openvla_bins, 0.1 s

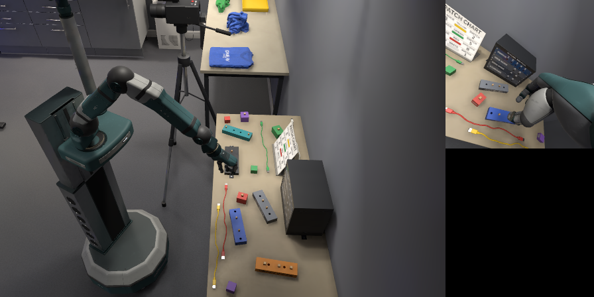R 18 101 1442, -6 66 75, 97 23 -13, 15, tips 15 26 125, 16 68 126, 6 44 74. Base. Camera 1423, 2 -69 -73

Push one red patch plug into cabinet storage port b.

130 126 147 128 123 123 41 128 128 128 128 128 128 128 128 128 128 128 128
